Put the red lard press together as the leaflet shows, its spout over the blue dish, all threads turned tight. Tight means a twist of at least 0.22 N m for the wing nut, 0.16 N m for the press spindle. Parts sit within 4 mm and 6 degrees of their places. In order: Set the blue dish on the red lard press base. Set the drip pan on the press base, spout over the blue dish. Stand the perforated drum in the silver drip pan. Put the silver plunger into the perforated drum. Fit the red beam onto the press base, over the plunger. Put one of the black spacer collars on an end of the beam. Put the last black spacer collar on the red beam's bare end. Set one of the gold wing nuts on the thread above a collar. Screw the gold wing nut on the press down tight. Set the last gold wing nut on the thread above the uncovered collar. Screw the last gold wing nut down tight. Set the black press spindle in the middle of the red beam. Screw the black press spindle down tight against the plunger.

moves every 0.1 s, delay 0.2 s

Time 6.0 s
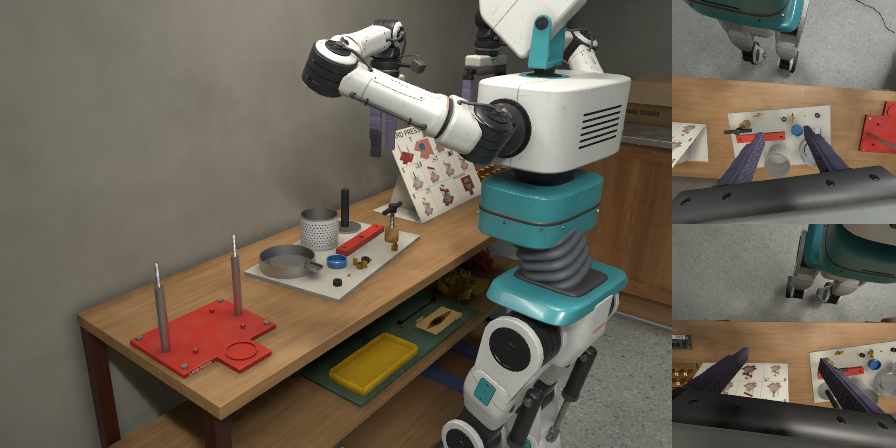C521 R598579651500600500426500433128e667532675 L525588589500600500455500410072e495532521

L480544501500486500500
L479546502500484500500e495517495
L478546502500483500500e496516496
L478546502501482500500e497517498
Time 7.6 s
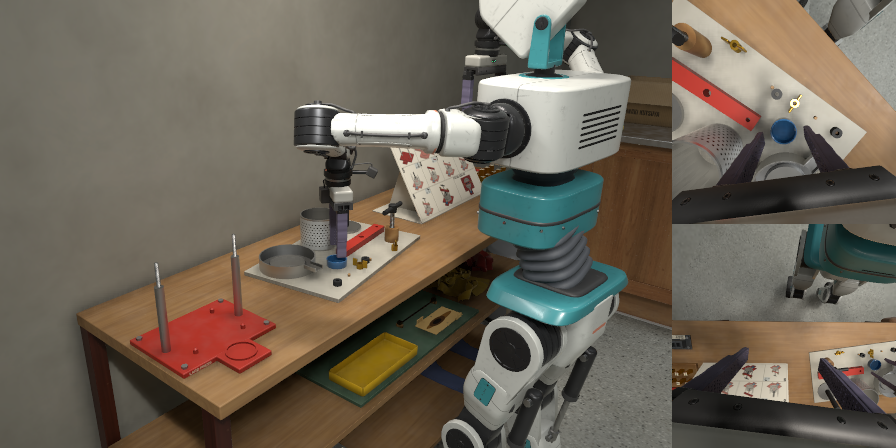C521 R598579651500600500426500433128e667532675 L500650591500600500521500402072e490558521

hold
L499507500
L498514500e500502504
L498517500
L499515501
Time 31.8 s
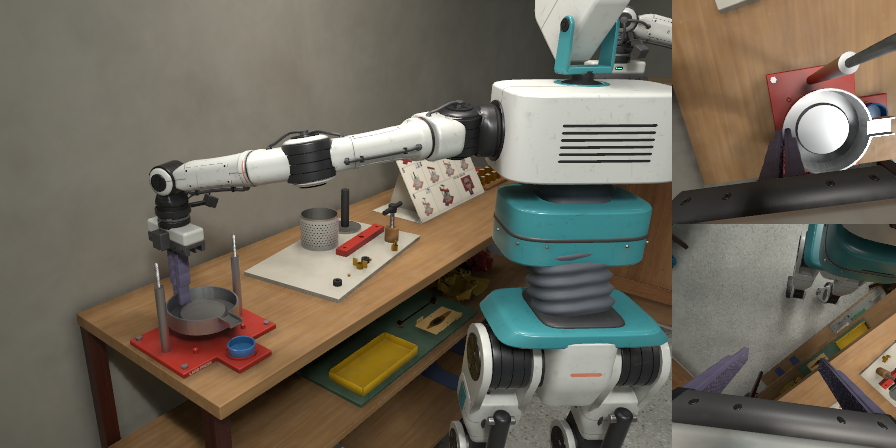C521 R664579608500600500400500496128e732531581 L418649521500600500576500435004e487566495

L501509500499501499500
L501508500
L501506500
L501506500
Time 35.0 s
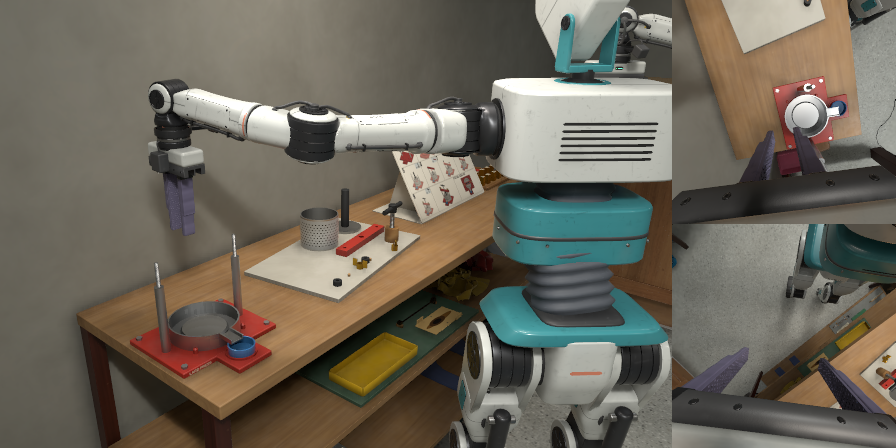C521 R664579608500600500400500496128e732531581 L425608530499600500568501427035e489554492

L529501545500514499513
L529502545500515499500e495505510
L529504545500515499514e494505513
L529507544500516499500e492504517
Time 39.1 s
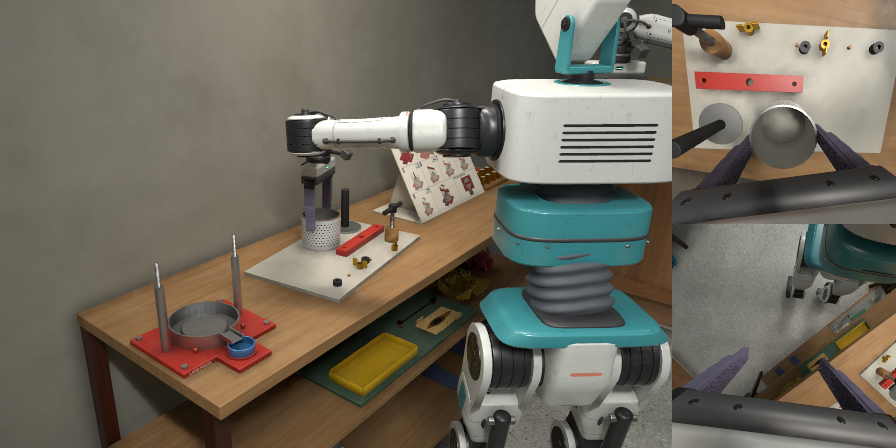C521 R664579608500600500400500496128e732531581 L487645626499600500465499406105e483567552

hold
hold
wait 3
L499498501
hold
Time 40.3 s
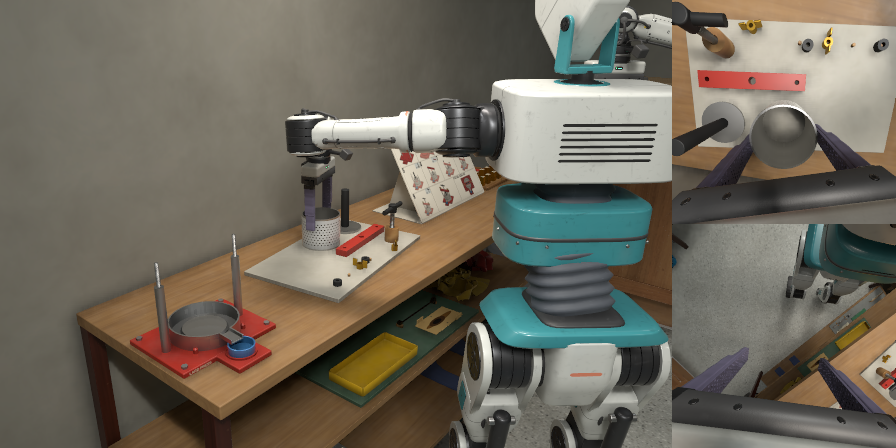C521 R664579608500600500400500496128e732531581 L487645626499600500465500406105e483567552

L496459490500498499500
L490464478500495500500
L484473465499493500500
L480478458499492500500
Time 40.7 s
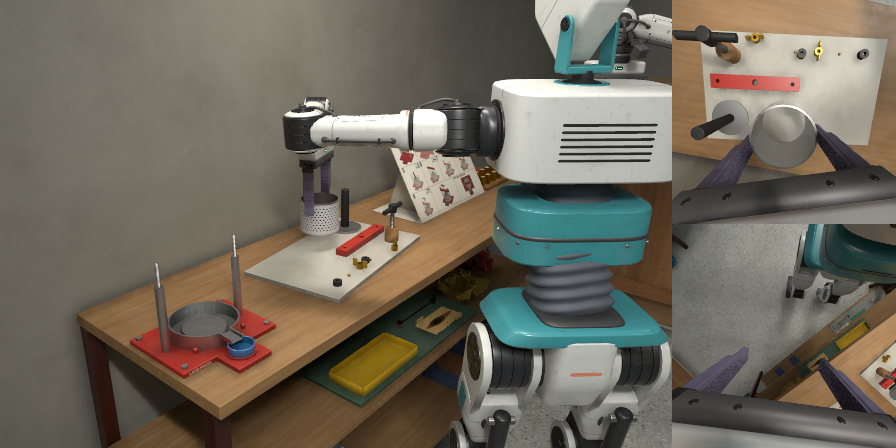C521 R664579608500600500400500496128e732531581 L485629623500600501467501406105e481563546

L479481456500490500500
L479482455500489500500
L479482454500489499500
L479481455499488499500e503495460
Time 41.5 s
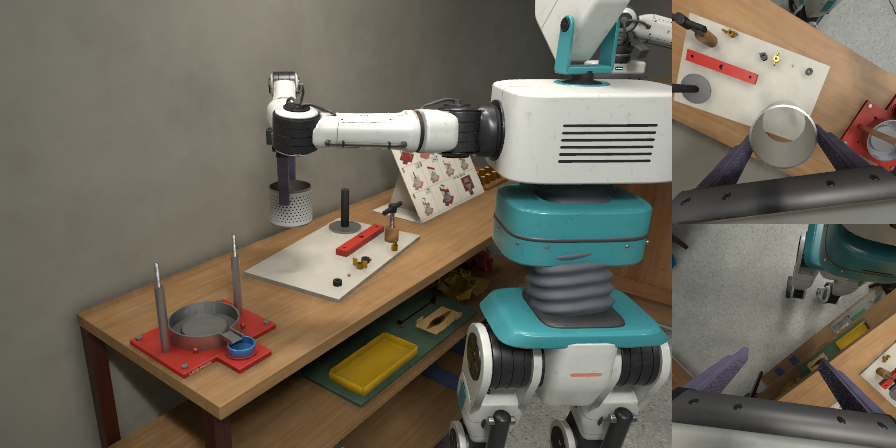C521 R664579608500600500400500496128e732531581 L465611582500600500503500400105e482556509

L479482455500486500500e513488468
L479480456500485500500e515476471
L480477457499485500500e517470474
L481473459499486500500e518467479
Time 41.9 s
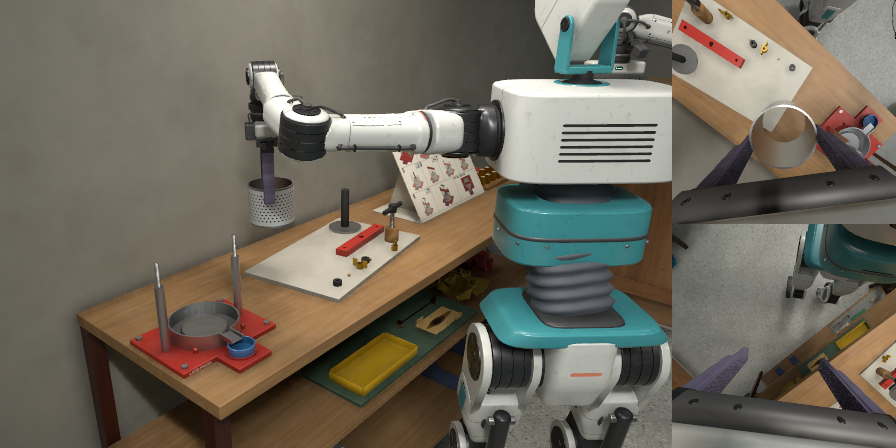C521 R664579608500600500400500496128e732531581 L457604564500600501522500402105e488551495

L481473459500486500500e518469483
L479480457500487501500e518475484
L478489454500487501500e514488485
L477496453500487500500
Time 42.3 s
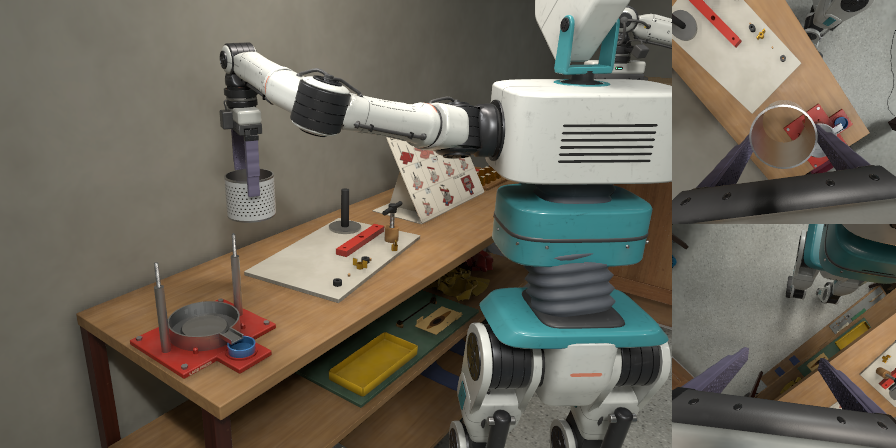C521 R664579608500600500400500496128e732531581 L449594545501600501543500410105e496538486

L477499452499488500500
L478501453499490500500
L480504456499491501500
L484515465499493501500
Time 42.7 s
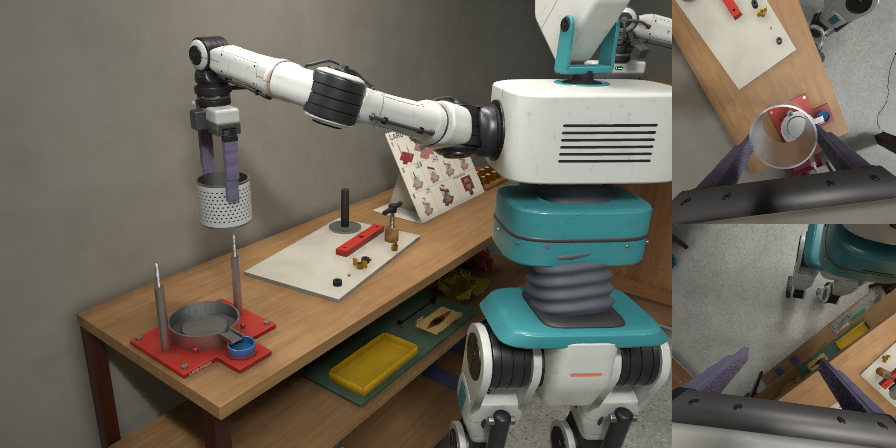C521 R664579608500600500400500496128e732531581 L438592524500600500559500419105e500537481

L489527475500495500500
L493539486500495500500
L496548493499495500500
L499550498499497500500e498521496
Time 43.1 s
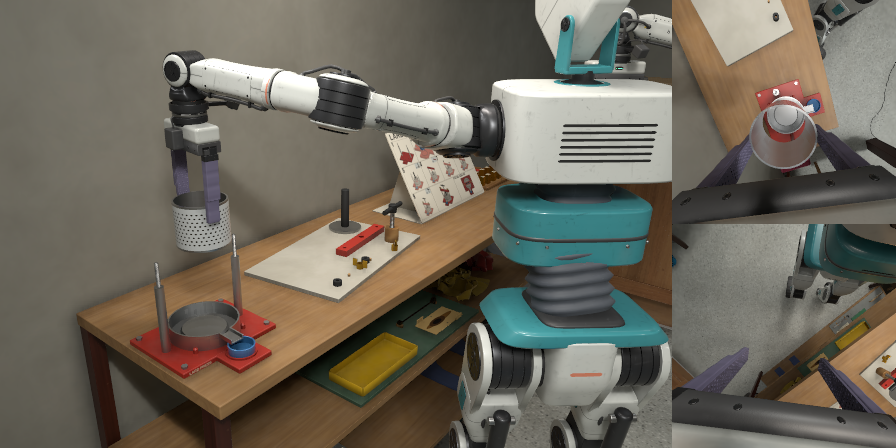C521 R664579608500600500400500496128e732531581 L432601510500600501567500426105e500542479

L500548500
L500541500
L501532500
L501521501
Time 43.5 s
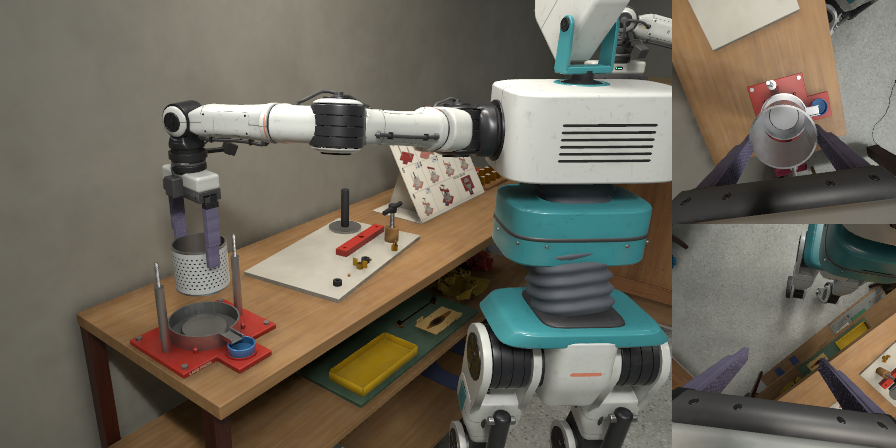C521 R664579608500600500400500496128e732531581 L431626509500600500570500428105e499550478

L500512501
L500505500
hold
hold
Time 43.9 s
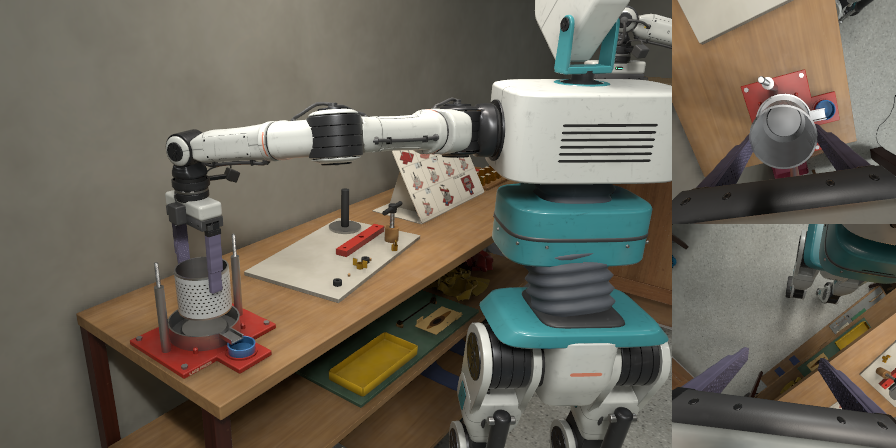C521 R664579608500600500400500496128e732531581 L431633509500600500570500428105e499552478

hold
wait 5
L501500499
hold
hold
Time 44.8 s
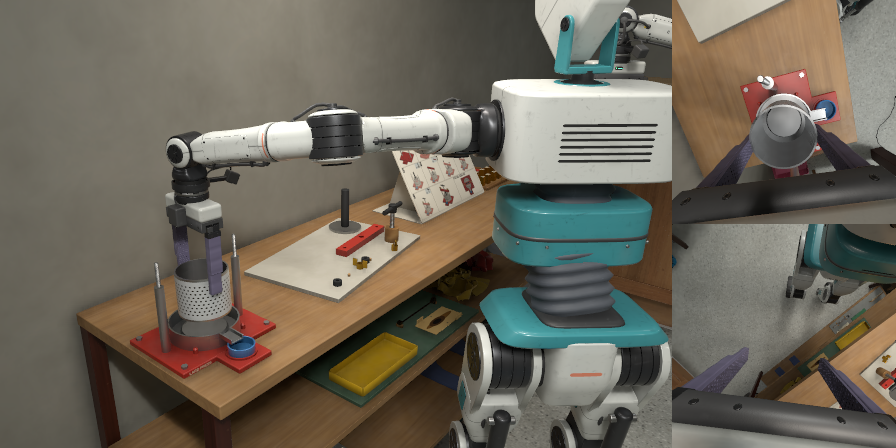C521 R664579608500600500400500496128e732531581 L432633509500600500570500428105e499552478

hold
L499506500
L498513499
L498516498
L498514498e500509500
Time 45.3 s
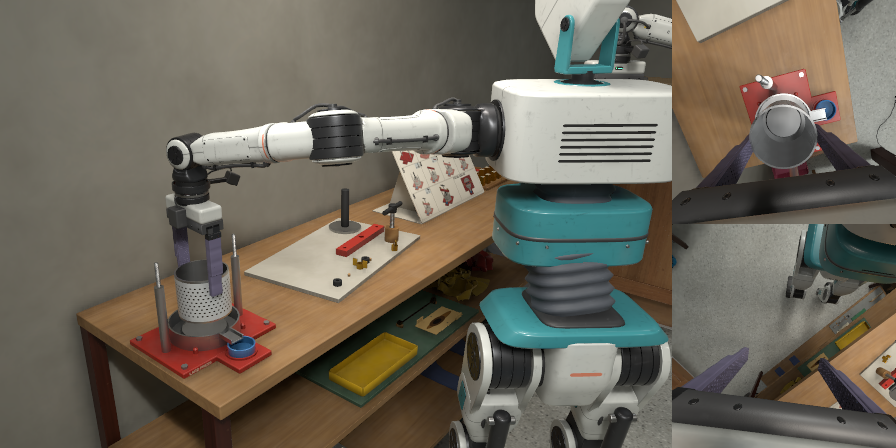C521 R664579608500600500400500496128e732531581 L431636509500600500570500428105e498553478

L499512499
L500510500
L500509500
L500507500
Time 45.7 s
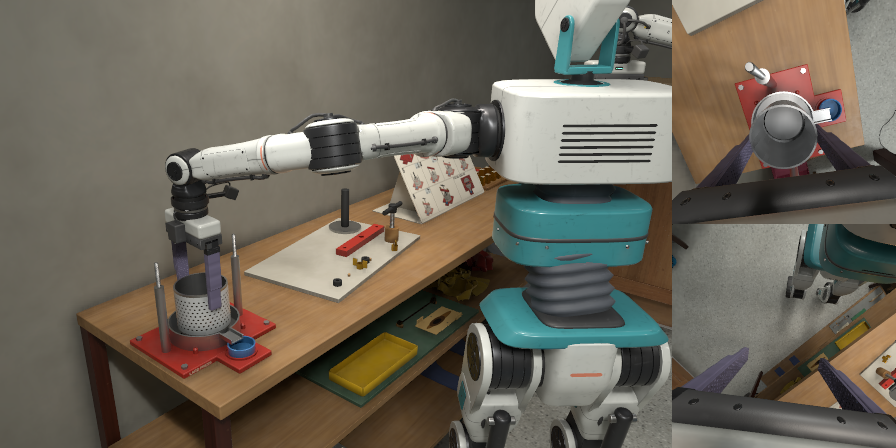C521 R664579608500600500400500496128e732531581 L431642508500600500570500428105e497557479

L500504500
hold
hold
L500501500500500500518
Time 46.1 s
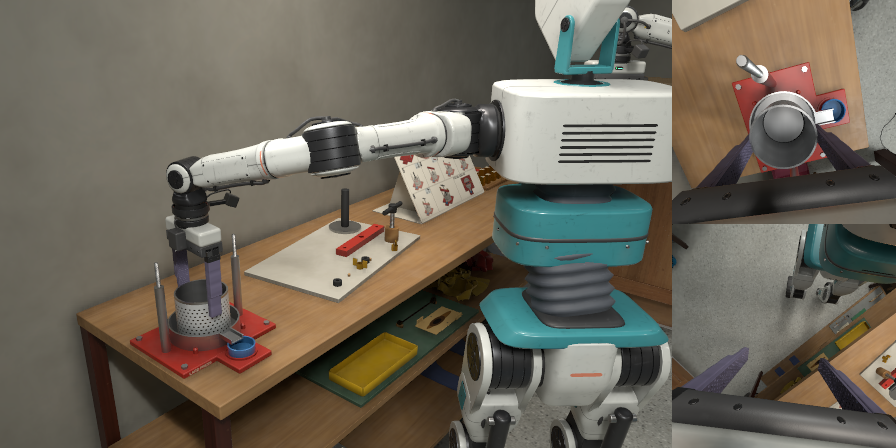C521 R664579608500600500400500496128e732531581 L431644508500600500570500428105e497557479

hold
hold
hold
hold
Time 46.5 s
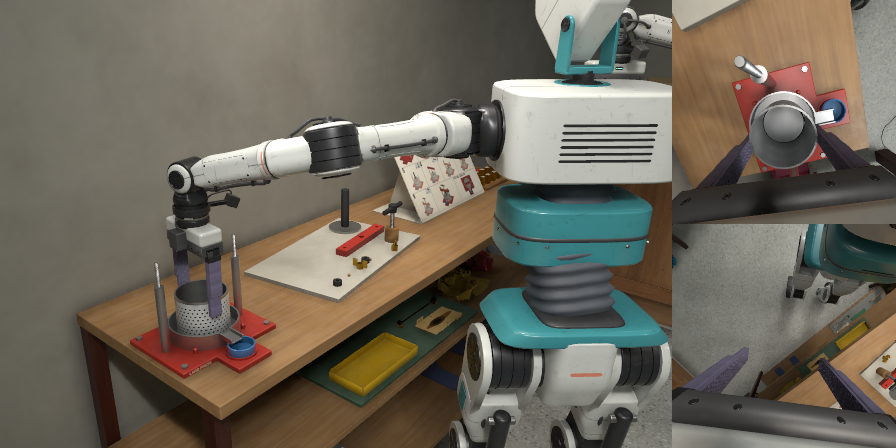C521 R664579608500600500400500496128e732531581 L431644508499600500570500428105e497557479

hold
L500498500
L500488500
L500476500
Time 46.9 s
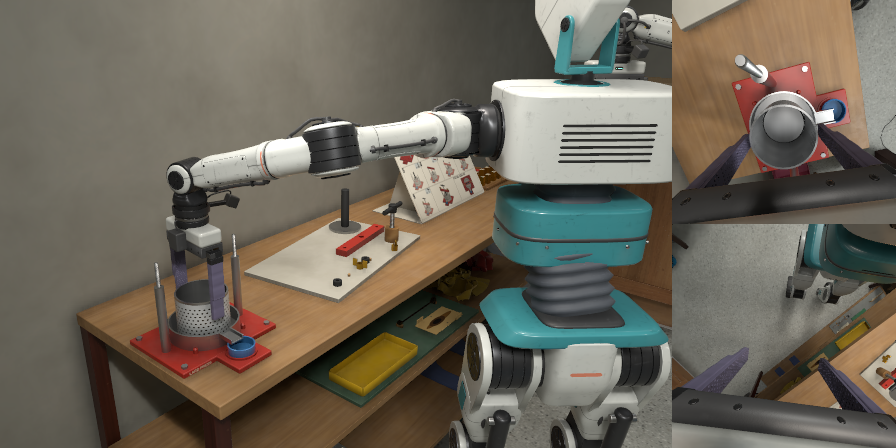C521 R664579608500600500400500496128e732531581 L431644508500600500570500428123e497557479

L501463500
L501452500e504484497
L500447500
L500448501500500500497
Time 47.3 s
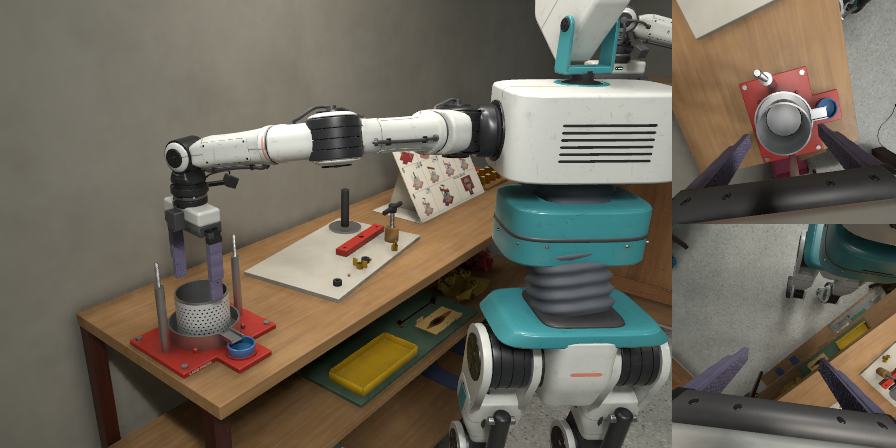C521 R664579608500600500400500496128e732531581 L431626508499600500570500428123e499551478

L503455505500501499497
L507463511500502499500
L512477524500504500500
L517490536500506500492e499498502
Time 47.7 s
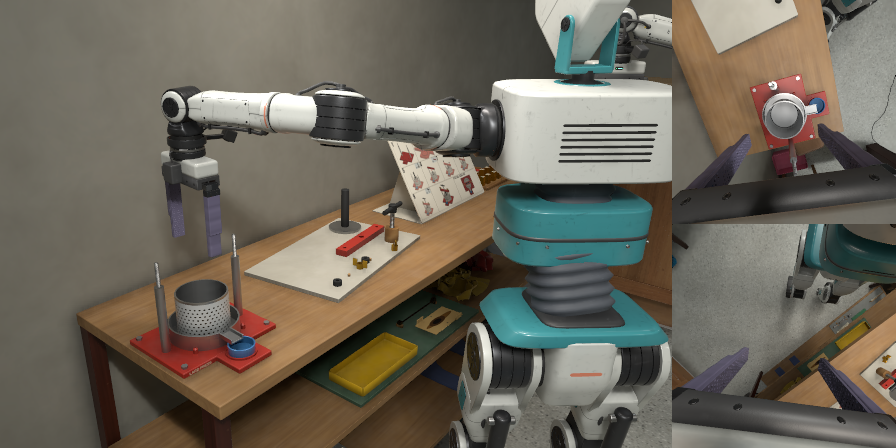C521 R664579608500600500400500496128e732531581 L432608511500600500569500427120e500543479

L522499543500507500500
L524502547501509499493
L525503549501510499500
L525503550500511500494
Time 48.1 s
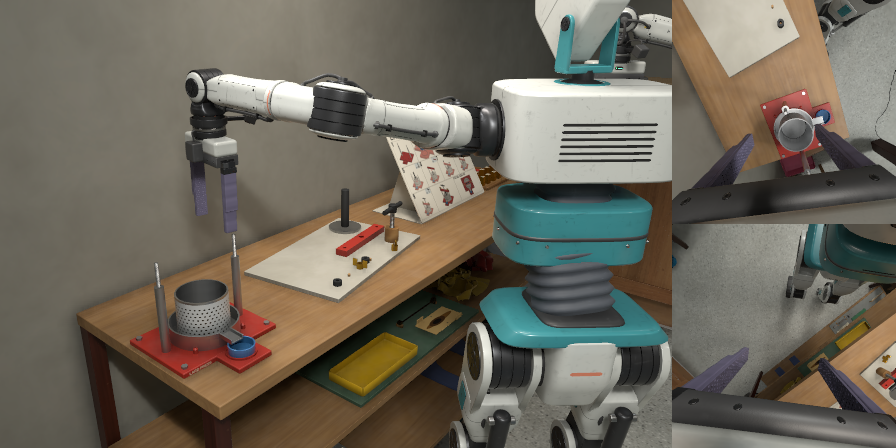C521 R664579608500600500400500496128e732531581 L441606529500600500560500420105e499542480

L524503549500511500500
L524503549501512499492e485506520
L525504549501513499500e484509522
L525504549501513500492e484508525
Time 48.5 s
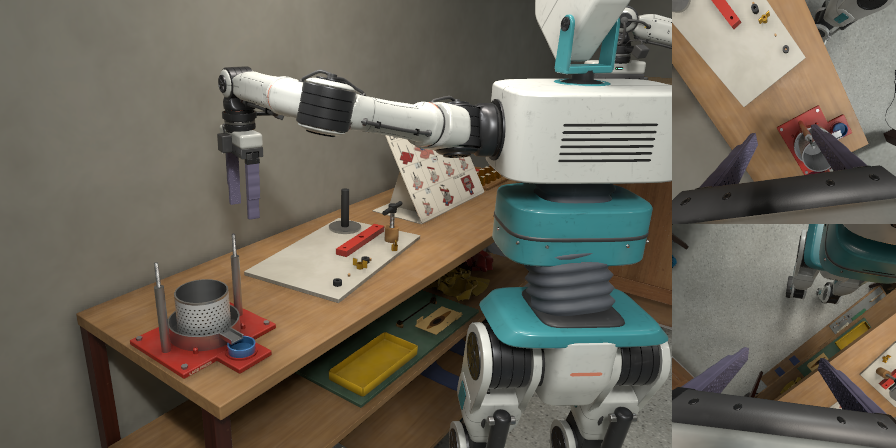C521 R664579608500600500400500496128e732531581 L453608553500600500543500410091e493542488

L524504549500513500500e483508530
L524505548500513500492e483510534
L525505549500514500500
L524504549501514500492
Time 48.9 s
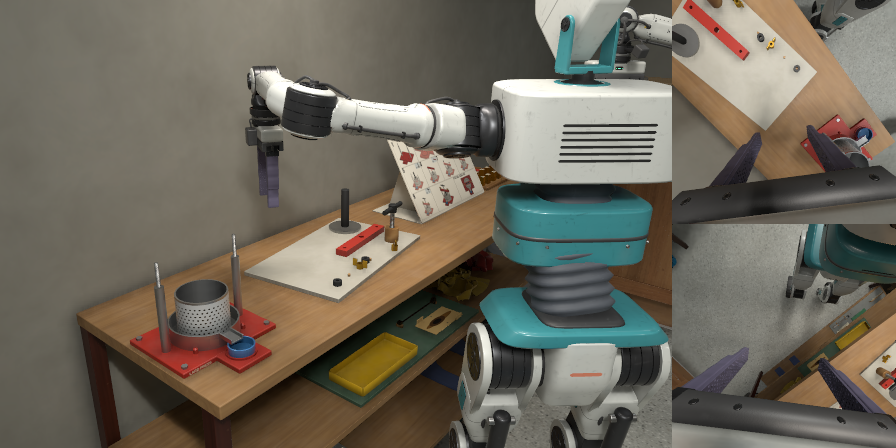C521 R664579608500600500400500496128e732531581 L463609572500600499526499403075e486546501

L524505548501514499500
L524505548501514500493
L525505549500514500500
L525504549500513500492
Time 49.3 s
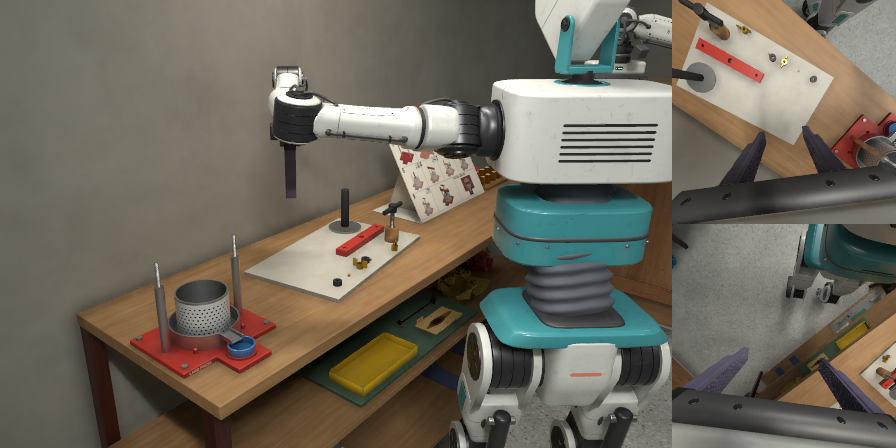C521 R664579608500600500400500496128e732531581 L474611594500600500505500400060e480554520

L524505549500513500500
L524505549501513500500
L525504549501512500500
L525504548501511500500e515511550
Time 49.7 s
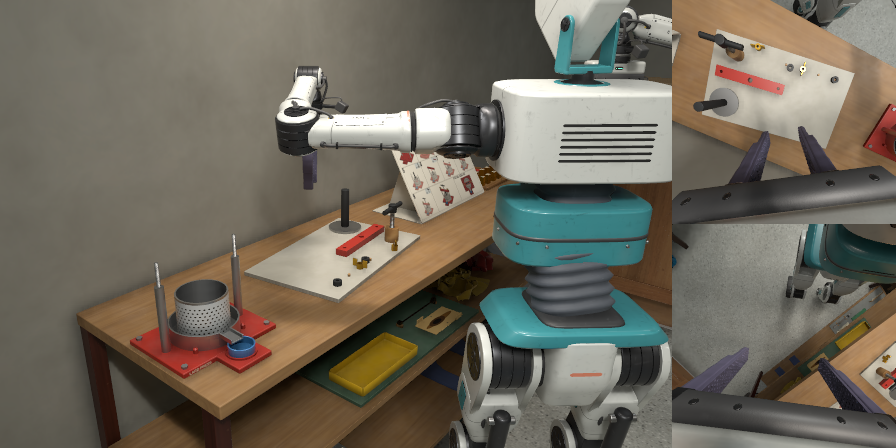C521 R664579608500600500400500496128e732531581 L485614616500600500484500401052e481565544

L524505549500511501500
L524505549501511501497
L524505548501509500500
L523506546501508500497
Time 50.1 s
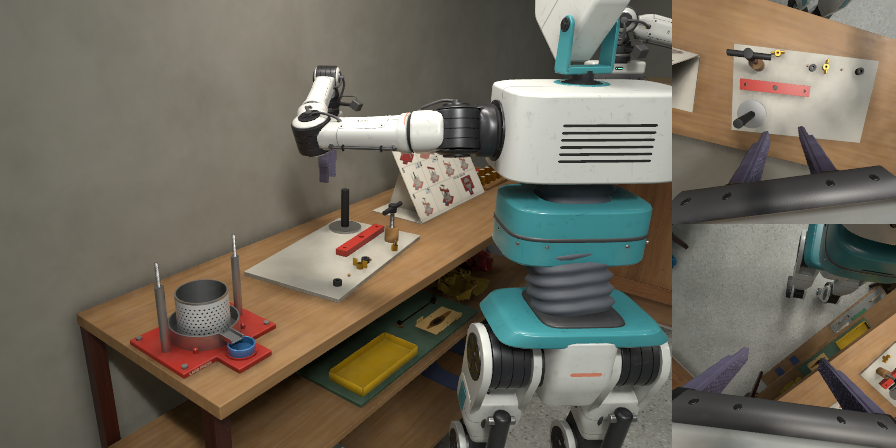C521 R664579608500600500400500496128e732531581 L496616638500600499467499405052e490569566

L519512538501507500497
L513516528501505501500
L507515516501503501500
L503512507
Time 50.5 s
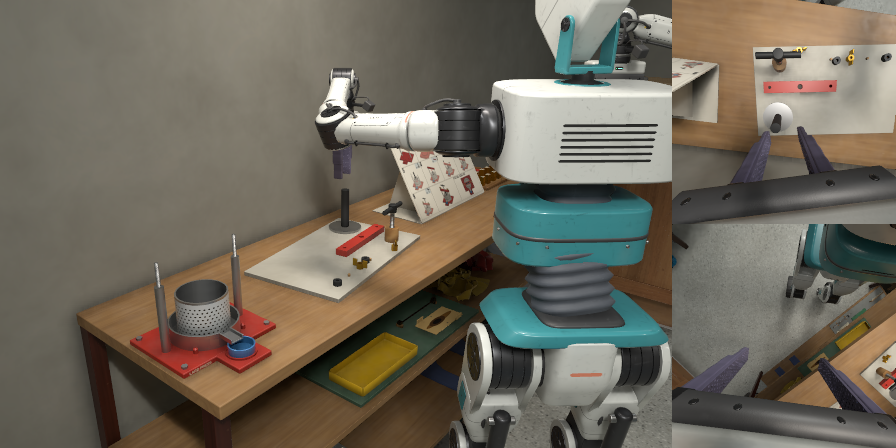C521 R664579608500600500400500496128e732531581 L504620654500600499458499409049e501569582

L500507502
L500502501
hold
hold
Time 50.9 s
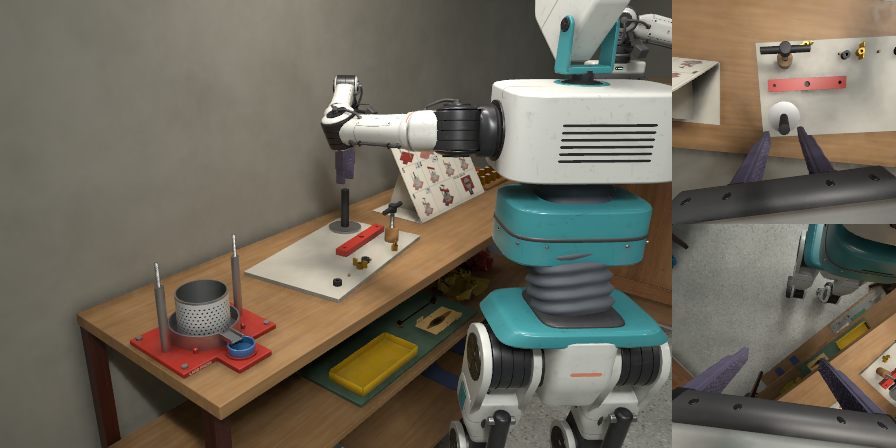C521 R664579608500600500400500496128e732531581 L505623657500600500457500410049e502570583

hold
L500511499
L501521499
L500526499
L500525499
L500520500
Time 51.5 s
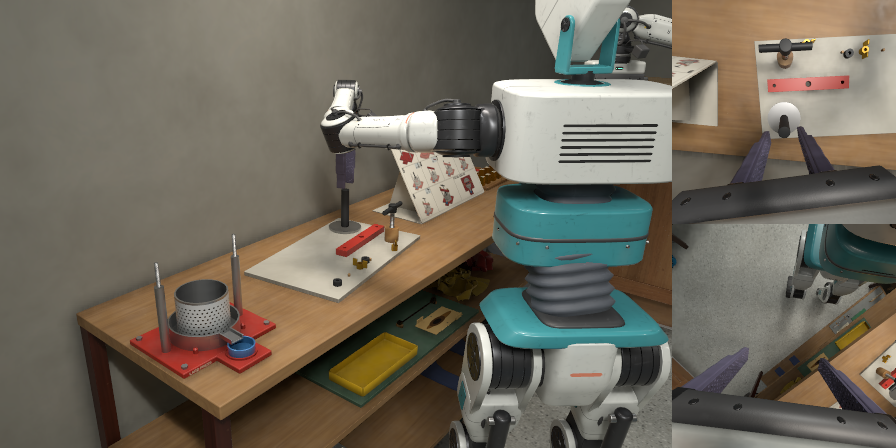C521 R664579608500600500400500496128e732531581 L505629656500600500457500410049e502574582

L500513501
L500506500
hold
hold
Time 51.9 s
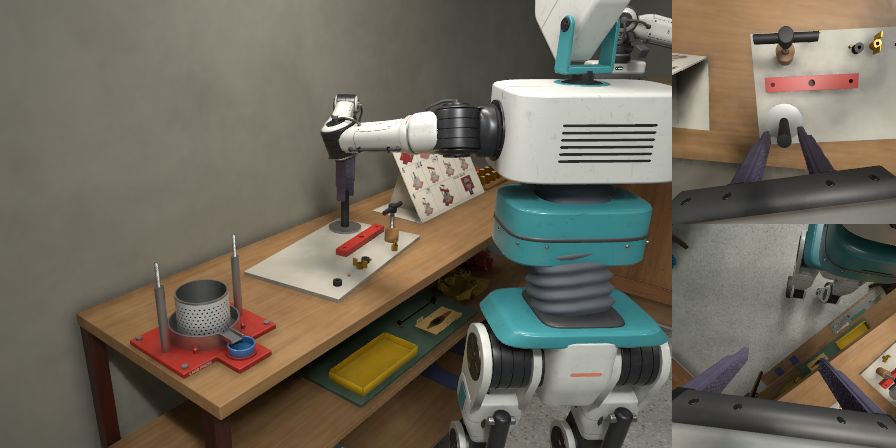C521 R664579608500600500400500496128e732531581 L505637656500600500457500410049e502576581

L500500500500500500460
L500500500500500500460
L500500500500500500460
hold
L500500500500500500465
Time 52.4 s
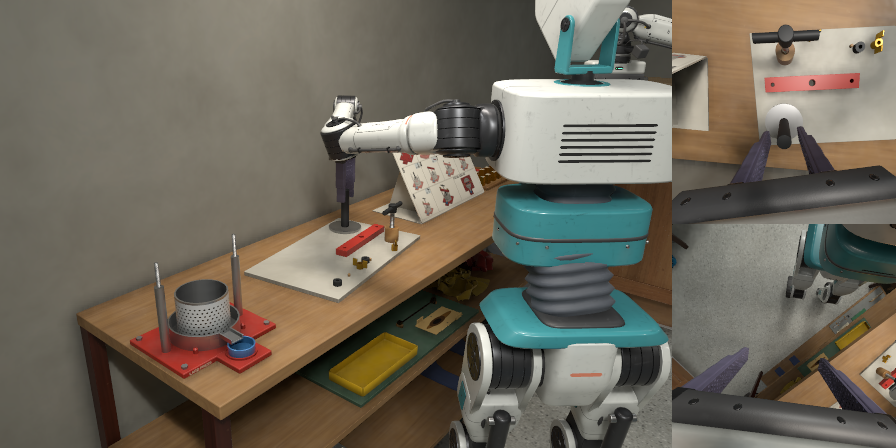C521 R664579608500600500400500496128e732531581 L505637656500600500457500410046e502576581

hold
hold
hold
hold
hold
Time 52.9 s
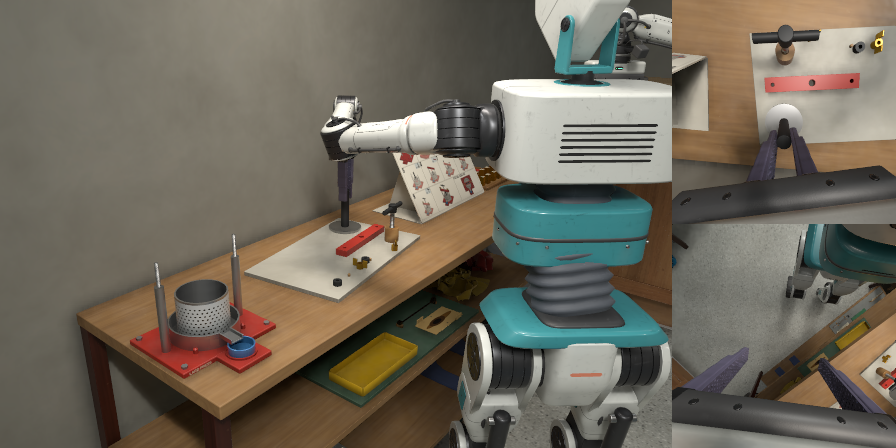C521 R664579608500600500400500496128e732531581 L505637656500600500457500410023e502576581

hold
L500488500
L499477498
L496468493501499500500
L493467485500498500500
L486476473500496499500
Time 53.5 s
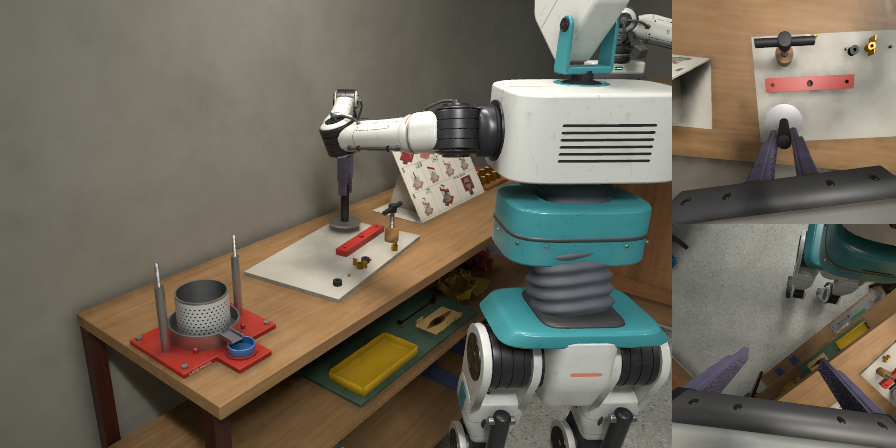C521 R664579608500600500400500496128e732531581 L504628654499600500458500409023e500573580

L481489461500494499500
L476496453500493500500
L476498450499492500500
L476499450499491500500
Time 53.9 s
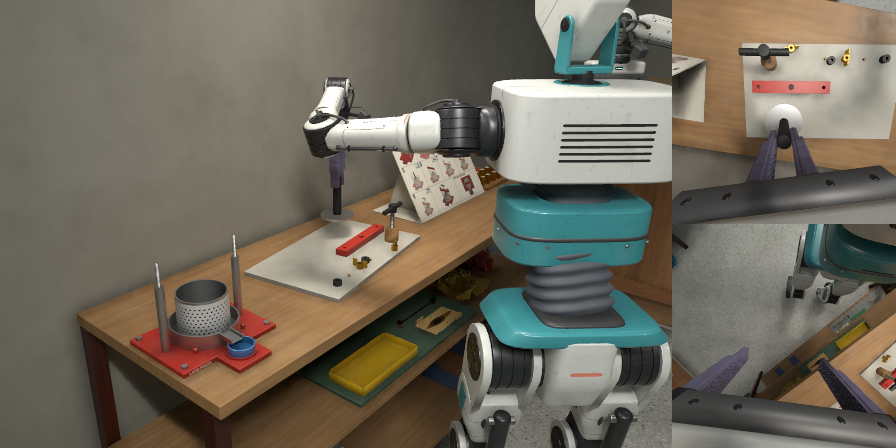C521 R664579608500600500400500496128e732531581 L496623639500600501465501406023e489571565

L476499451499490500500
L475498450500489500500
L475498450500489500500
L476497451499489500500
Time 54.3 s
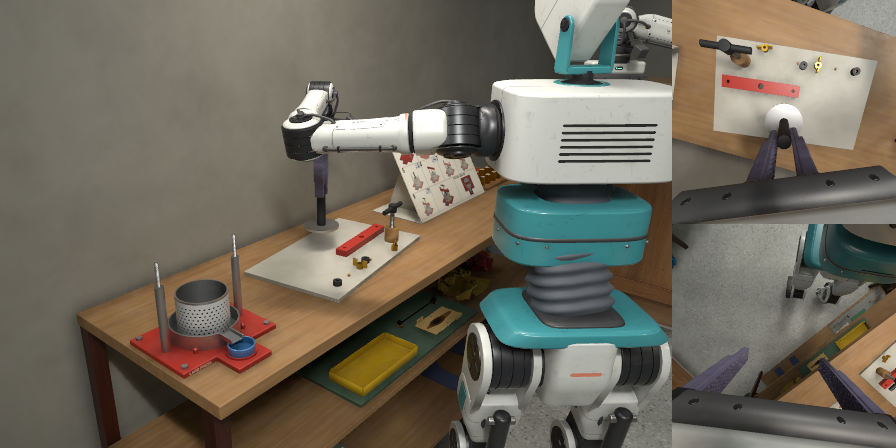C521 R664579608500600500400500496128e732531581 L486623617500600501479501402023e481565542

L476494451499488500500
L477486453499488500500
L478478455499488500500
L479473457499488500500
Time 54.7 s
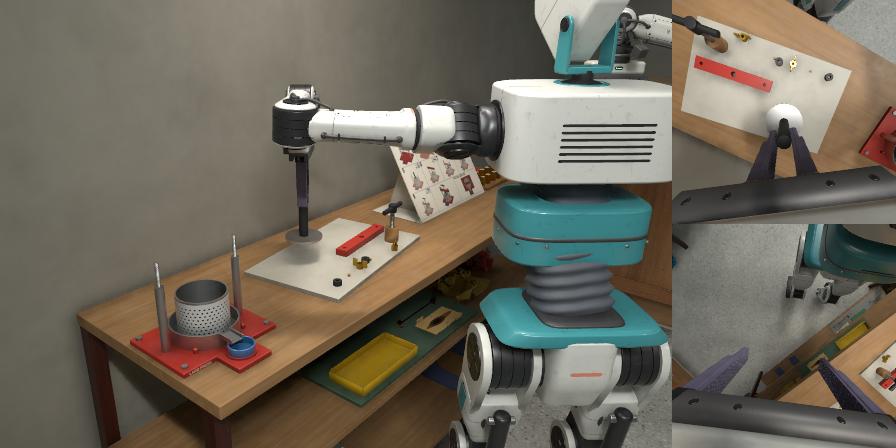C521 R664579608500600500400500496128e732531581 L475621596500600501497501400023e480553520

L479470459500487501500
L479468459500487501500e512485468
L480468459500487500500e513488470
L480469459500488500500e514489472
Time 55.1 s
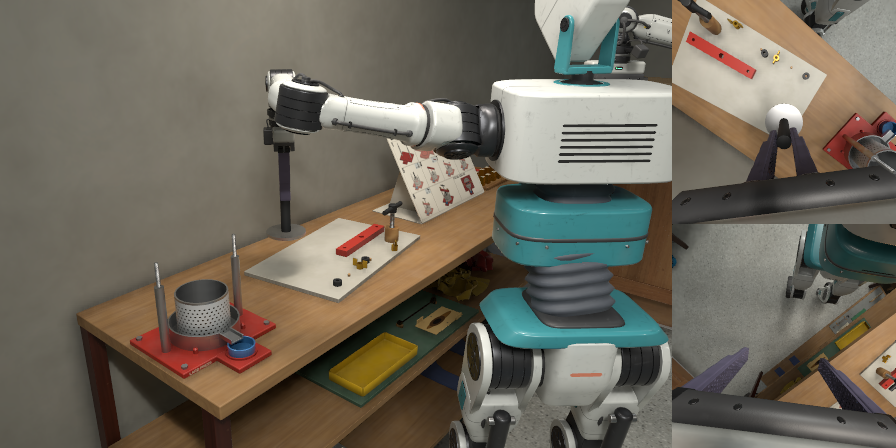C521 R664579608500600500400500496128e732531581 L466608577500600500517500401023e485544504

L479469459499488500500
L479468459499487500500
L479470458500488501500
L479475456500489501500
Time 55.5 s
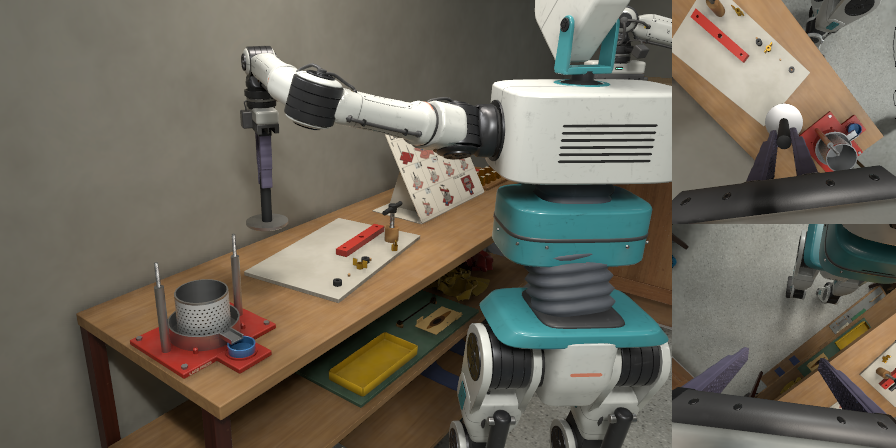C521 R664579608500600500400500496128e732531581 L457595559501600500536500407023e491539493

L478481454500488500500
L476489453500488500500
L476495452499490501500
L476497452499491501500e508501489
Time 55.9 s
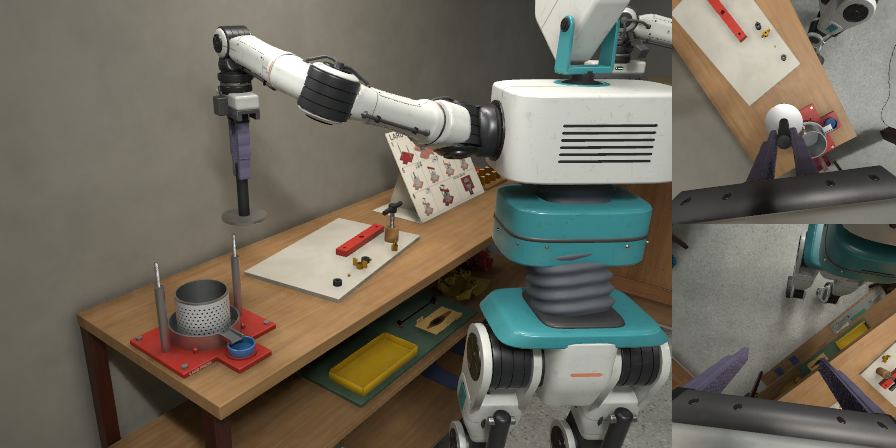C521 R664579608500600500400500496128e732531581 L447587538501600501552500415023e497536485

L476499452500491500500e505504492
L478504456500492500500
L482512463499493501500
L488525475499495501500
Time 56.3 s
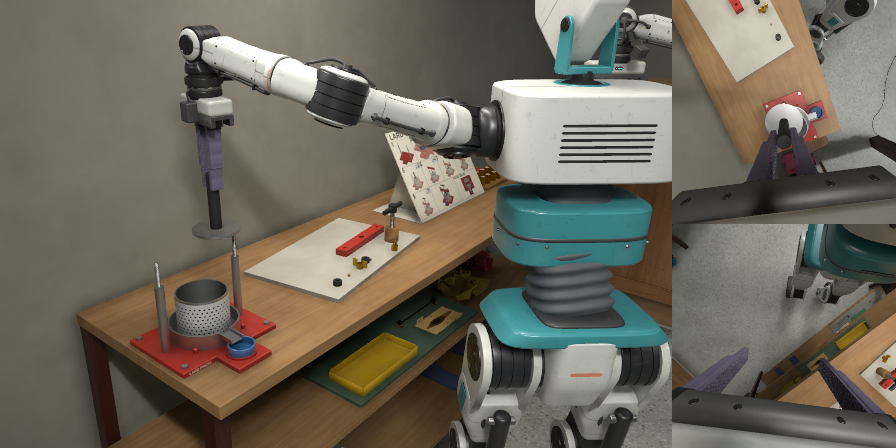C521 R664579608500600500400500496128e732531581 L436588517501600501563500422023e500537481

L492535484499497500500
L496537492499497500500
L498533497500497500500
L500522499500498500500
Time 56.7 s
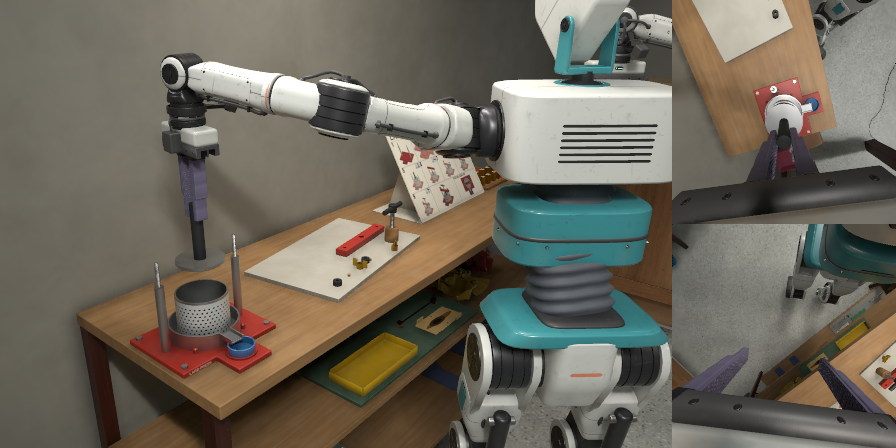C521 R664579608500600500400500496128e732531581 L432602509500600500568500427023e500543478

L501512500500498500500
L501505501
hold
hold
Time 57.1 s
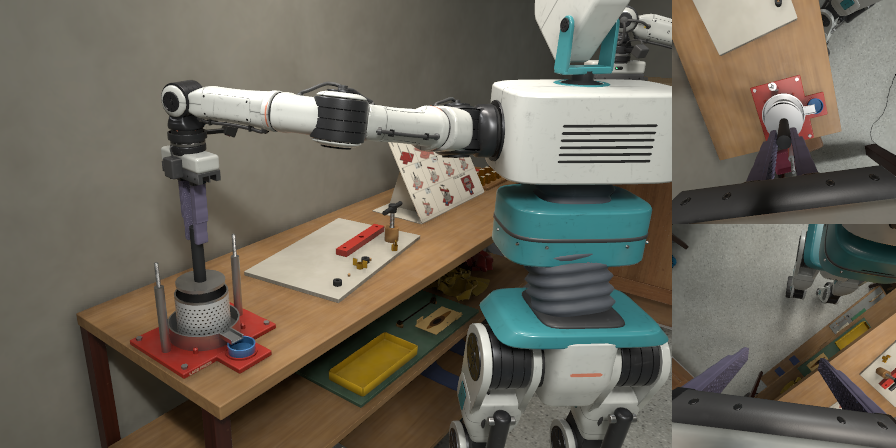C521 R664579608500600500400500496128e732531581 L432610509500600500570500429023e501545478

hold
hold
L500498500
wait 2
L500501500
L500504501
L500507501e499507499
